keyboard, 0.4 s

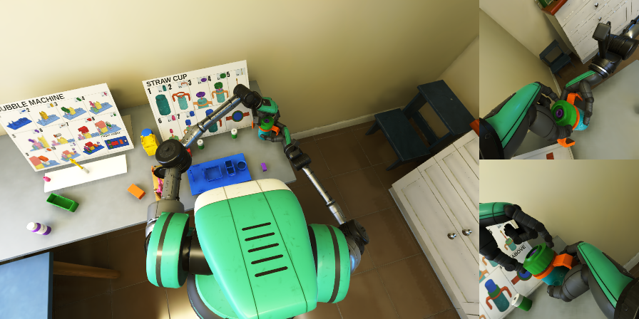R 122 1001 639, -88 24 41, 42 0 91, 51, tips 15 13 124, 21 79 125, 4 79 126, -12 79 122, -28 75 109. L 119 934 639, -1 100 2, -96 -1 -27, 35, tips 18 -12 124, 15 -80 125, 6 -45 63, -10 -42 56, -22 -42 51. Base. Camera 1849, 0 90 44, 100 0 0

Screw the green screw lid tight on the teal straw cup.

R> x15 L> e2 z4 thumb 2 21 2 index -2 -19 2 ring 1 0 1
